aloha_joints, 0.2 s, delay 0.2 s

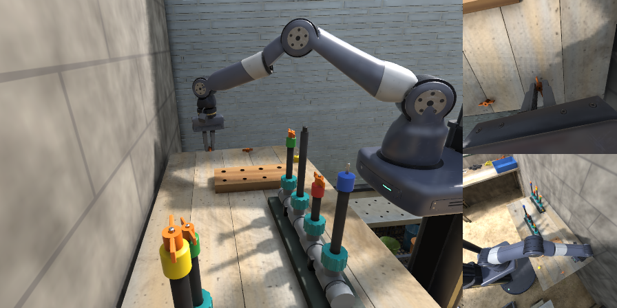R joints 25 69 41 0 71 57, 636 -271 46, 0 0 -100, 99 13 0, 13. Torso joints 514. Base. Camera 628 636 401, -7 -92 -39, -99 10 -4
[0.440, 1.198, 0.709, 0.002, 1.234, 1.003, 0.12, 0.514, 0.000, 0.000, 0.000]

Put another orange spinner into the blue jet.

[0.304, 0.955, 1.051, 0.001, 1.135, 1.156, 0.08, 0.514, 0.000, 0.000, 0.000]
